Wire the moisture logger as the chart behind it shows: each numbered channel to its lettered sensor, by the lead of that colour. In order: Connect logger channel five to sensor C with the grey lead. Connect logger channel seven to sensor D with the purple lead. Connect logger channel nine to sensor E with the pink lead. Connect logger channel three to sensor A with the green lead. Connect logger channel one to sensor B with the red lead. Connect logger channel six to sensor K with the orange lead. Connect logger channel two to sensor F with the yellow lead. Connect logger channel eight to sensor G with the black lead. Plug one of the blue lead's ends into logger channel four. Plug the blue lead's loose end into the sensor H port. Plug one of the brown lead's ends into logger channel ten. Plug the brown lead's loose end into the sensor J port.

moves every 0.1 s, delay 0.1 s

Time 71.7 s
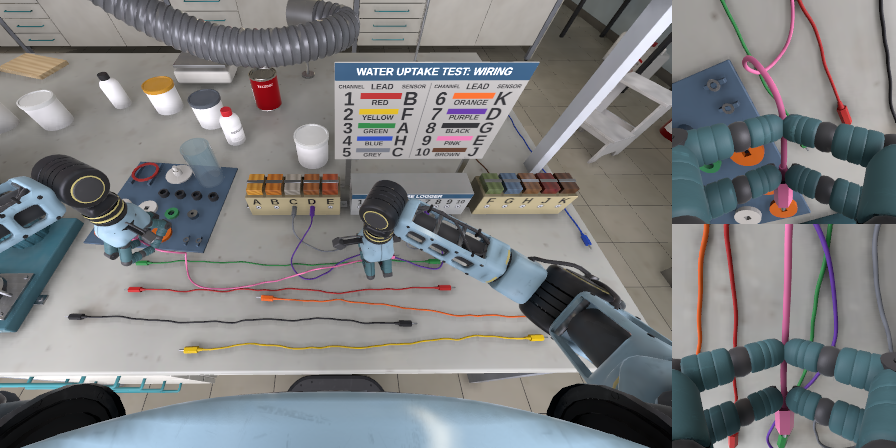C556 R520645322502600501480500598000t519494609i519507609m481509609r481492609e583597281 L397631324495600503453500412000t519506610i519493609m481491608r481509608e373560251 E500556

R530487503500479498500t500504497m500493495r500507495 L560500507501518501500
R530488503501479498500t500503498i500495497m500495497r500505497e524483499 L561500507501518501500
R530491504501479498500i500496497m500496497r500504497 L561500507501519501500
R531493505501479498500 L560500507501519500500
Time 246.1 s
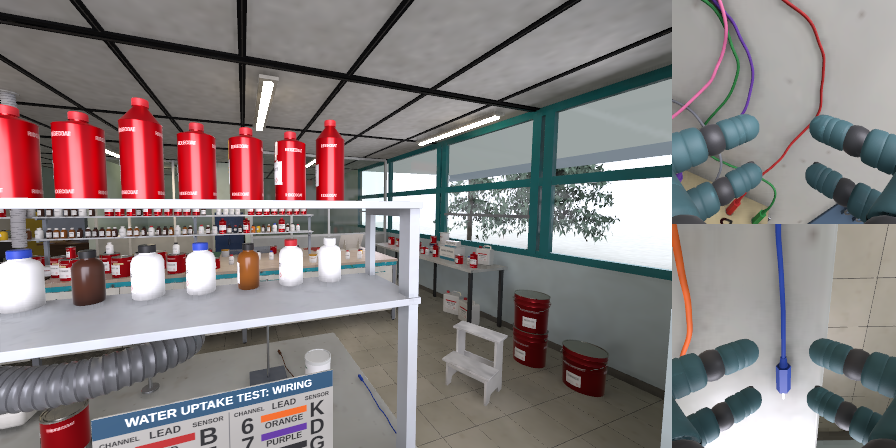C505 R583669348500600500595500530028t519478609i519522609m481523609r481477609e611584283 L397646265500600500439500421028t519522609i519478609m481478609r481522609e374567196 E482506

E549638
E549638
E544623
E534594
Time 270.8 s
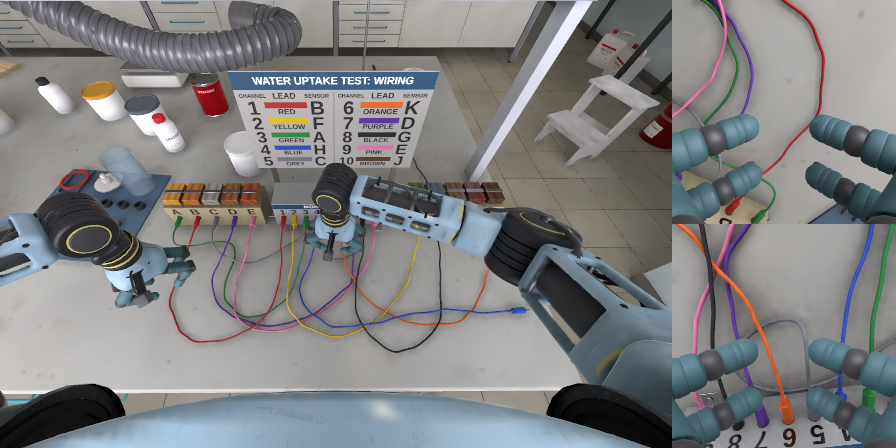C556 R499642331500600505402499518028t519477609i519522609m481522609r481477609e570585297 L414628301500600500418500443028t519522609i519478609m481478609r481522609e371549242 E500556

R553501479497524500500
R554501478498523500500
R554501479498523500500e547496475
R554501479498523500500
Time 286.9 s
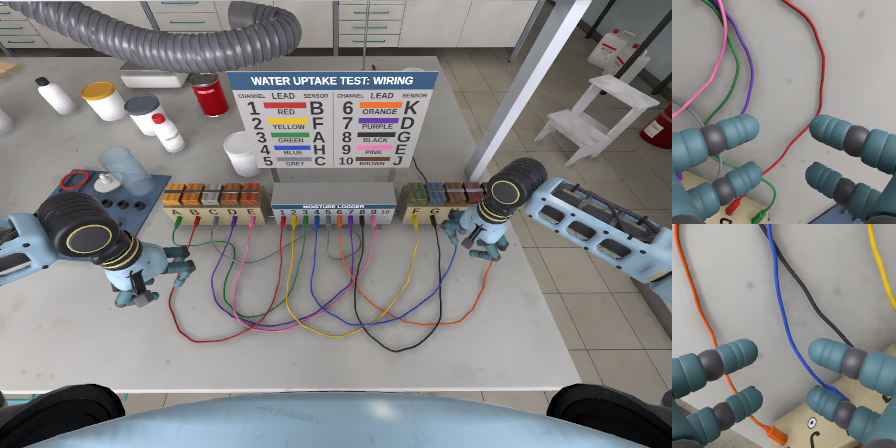C556 R574639330501600501429500570028t519477609i519522610m481523609r481478609e616573266 L414628301500600500418500443028t519522609i519478609m481478609r481522609e370549242 E500556

R498496493500523500500
R498496493500523500500
R498496493500524500500
R499496493500524500500
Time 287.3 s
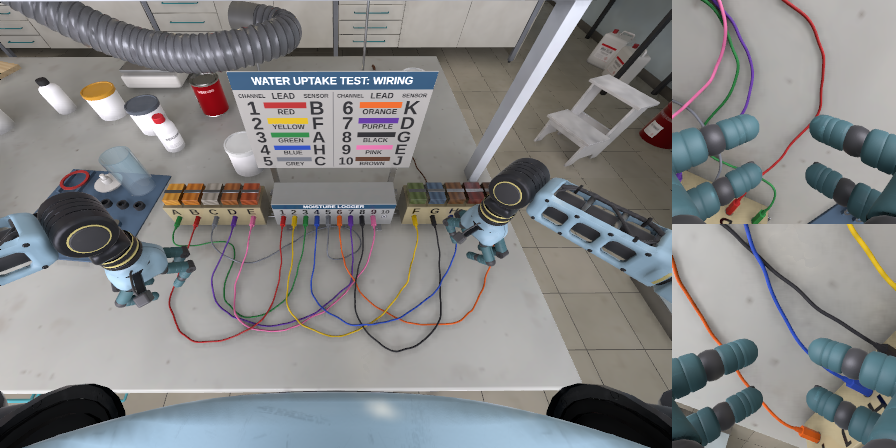C556 R574638328501600500452500588028t519477609i519522610m481523609r481478609e617573265 L414628301500600500418500443028t519522609i519478609m481478609r481522609e370549242 E500556

R499496493500524500500
R499496493500523501500
R500496494500524501500
R500496494500524500500
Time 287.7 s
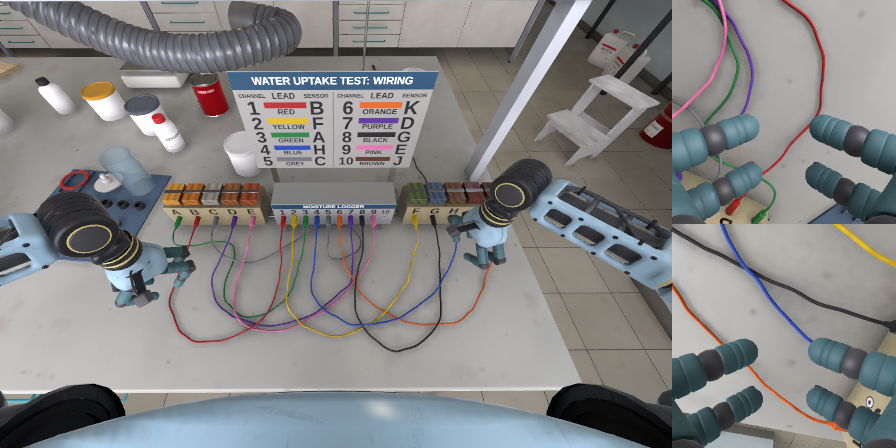C556 R573637326500600500474500597028t519477609i519522610m481523609r481478609e617573264 L414628301500600500418500443028t519522609i519478609m481478609r481522609e370549242 E500556

R500495494500524500500
R500496493500523500500
R500496493501523500500
R500496493501523500500
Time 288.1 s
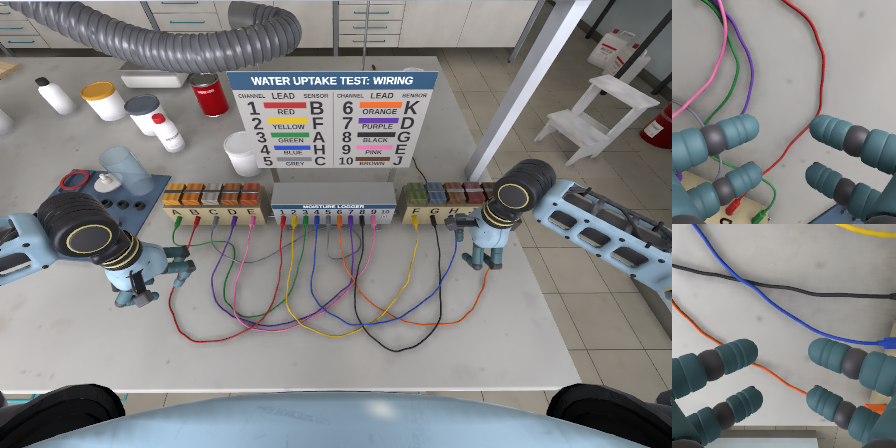C556 R573635324500600500500500600028t519477609i519522610m481523609r481478609e618572263 L414628301500600500418500443028t519522609i519478609m481478609r481522609e370549242 E500556

R501496494500524500500
R502496494500524500500
R502496494500524501500
R501496493500523501500e504493496
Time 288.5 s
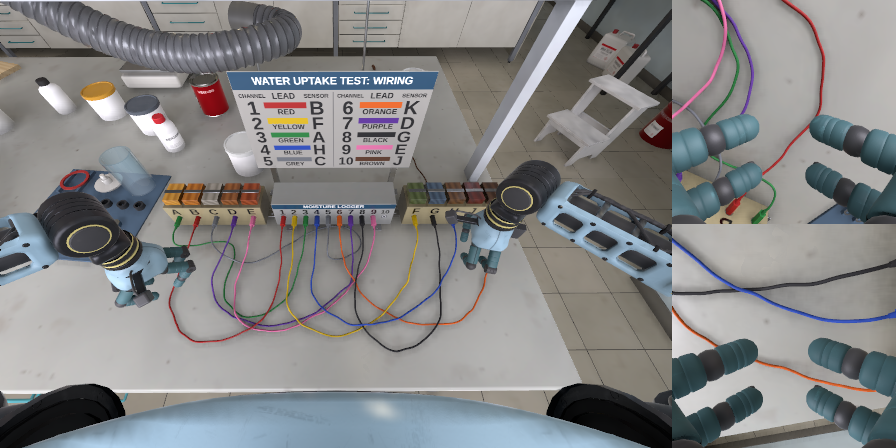C556 R573634323501600500526499596028t519477609i519522610m481523609r481478609e618572261 L414628301500600500418500443028t519522609i519478609m481478609r481522609e370549242 E500556

R501496493500523500500
R502496493500523500500
R503496493500524500500
R503496493500524500500
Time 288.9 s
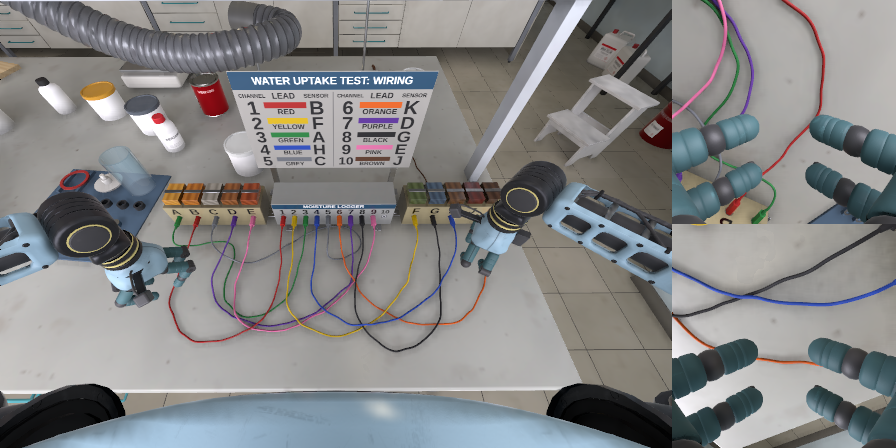C556 R574633321500600500550500586028t519477609i519522610m481523609r481478609e620570260 L414628301500600500418500443028t519522609i519478609m481478609r481522609e370549242 E500556

R503496493500524500500
R503496492500524500500
R503496492500523500500
R503495492500523500500
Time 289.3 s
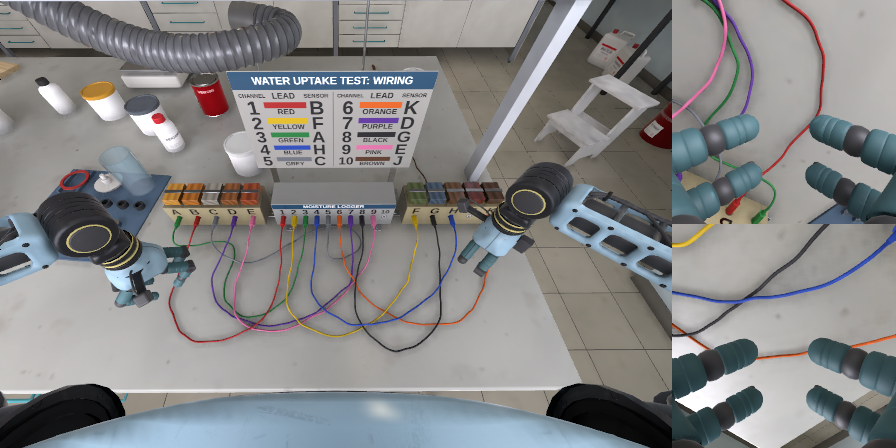C556 R575632319500600500572500570028t519477609i519522610m481523609r481478609e621568258 L413628301500600500418500443028t519522609i519478609m481478609r481522609e370549242 E500556

R504495492500523500500
R504496492500524500500
R504496492500524500500
R504496492501524500500
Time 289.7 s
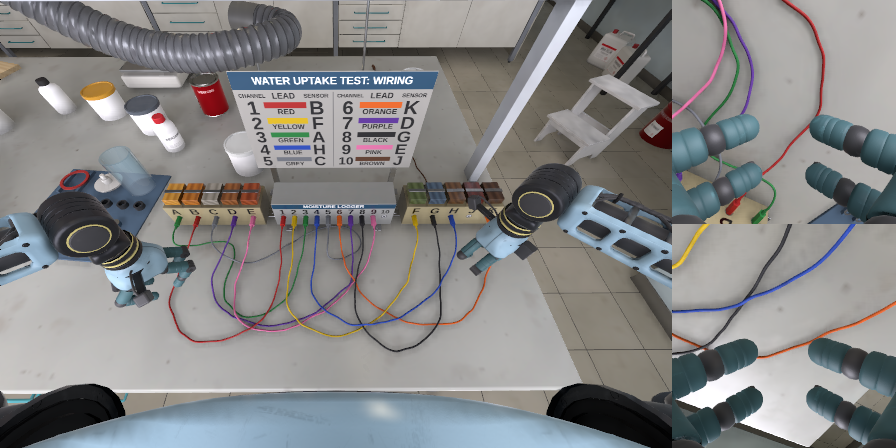C556 R576630316501600500589499546028t519477609i519522610m481523609r481478609e622566256 L414628301500600500418500443028t519522609i519478609m481478609r481522609e370549242 E500556

R504496491501523501500
R504496491500523501500
R504496490500523501500
R504496491500523500500
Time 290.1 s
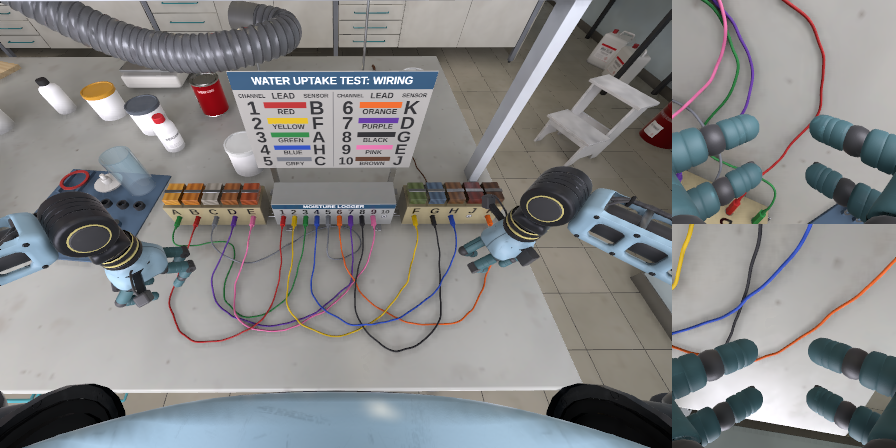C556 R577629314500600501598500521028t519477609i519522610m481523609r481478609e623562253 L414628301500600500418500443028t519522609i519478609m481478609r481522609e370549242 E500556

R503496491500522500500
R503497492500518500500
R502498494500514500500
R502498496
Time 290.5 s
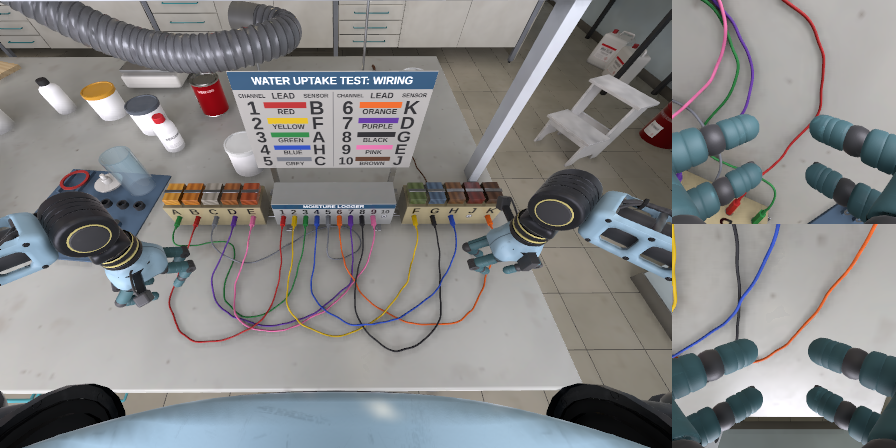C556 R578628312500600501600500500028t519477609i519522610m481523609r481478609e624560251 L413628301500600500418500443028t519522609i519478609m481478609r481522609e370549242 E500556

hold
hold
hold
R500500499
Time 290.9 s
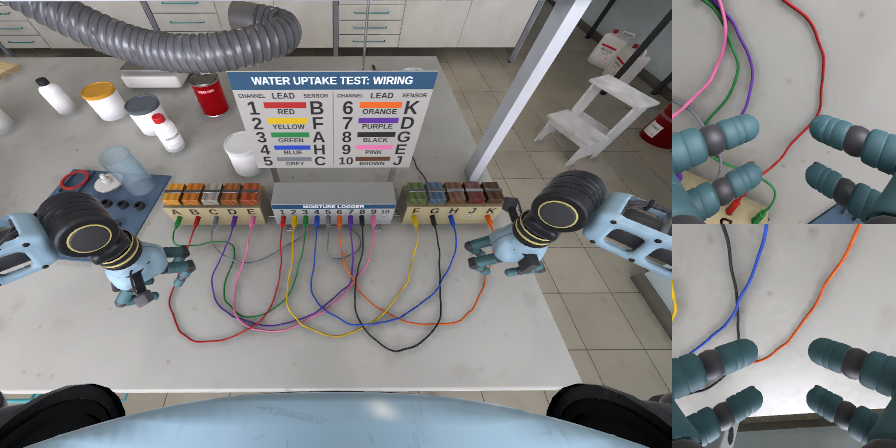C556 R579628311500600501600500493028t519477609i519522610m481523609r481478609e624559251 L413628301500600500418500443028t519522609i519478609m481478609r481522609e370549242 E500556

B505493509
B514482526
B524470544
B530462556
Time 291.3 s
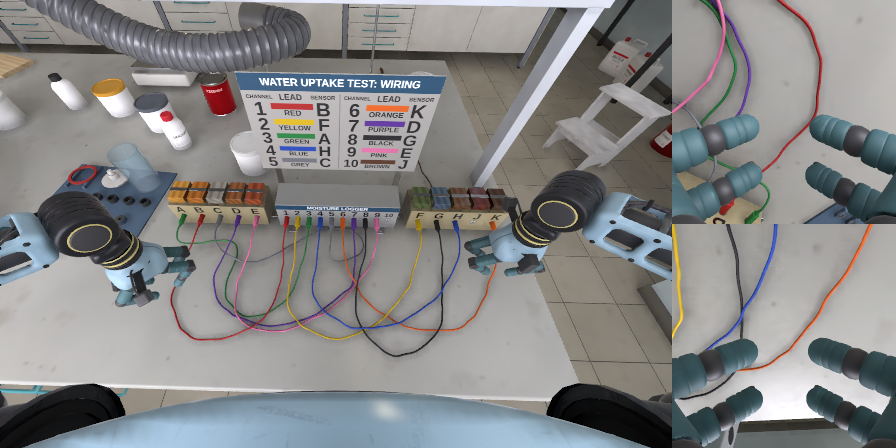C555 R579627312501600501600499493028t519477609i519522610m481523609r481478609e625560250 L414628302501600500418501443028t519522609i519478609m481478609r481522609e371549245 E500556

B533458560
B531461556
B525469544
B515481527
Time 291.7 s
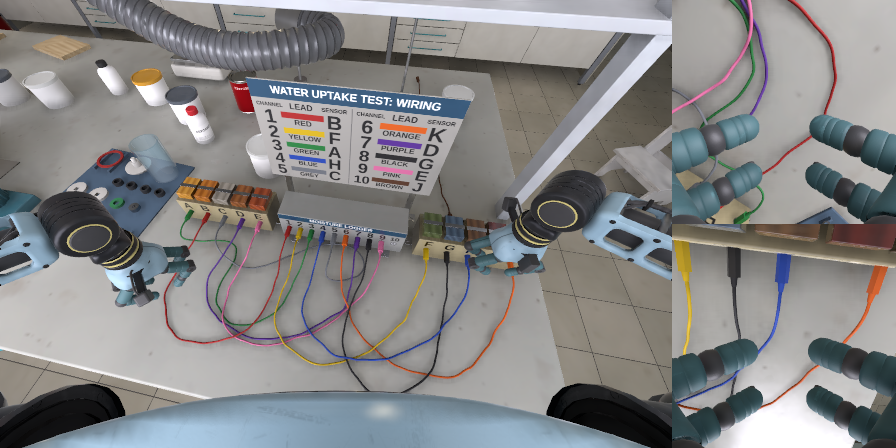C556 R578629311500600500600500494028t519477609i519522610m481523609r481478609e622559250 L413628300500600500418499443028t519522609i519478609m481478609r481522609e368549241 E500556

hold
hold
hold
hold
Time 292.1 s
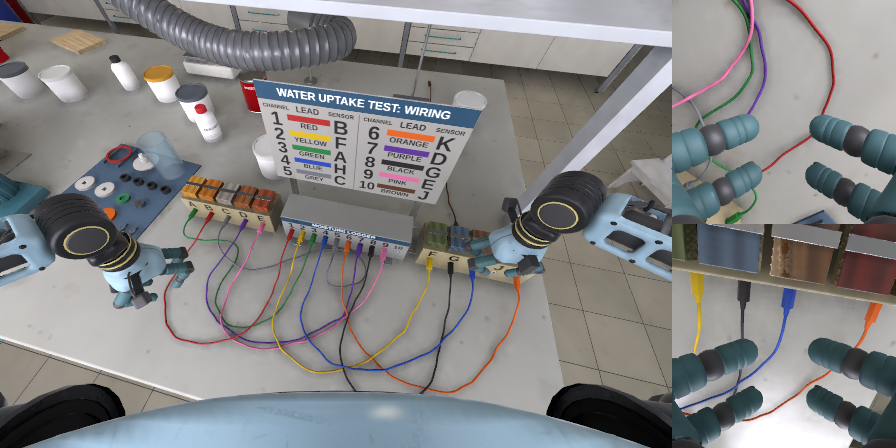C556 R578628311500600501600500494028t519477609i519522610m481523609r481478609e625559251 L413628300500600500418500443028t519522609i519478609m481478609r481522609e371549241 E500556

hold
hold
hold
hold
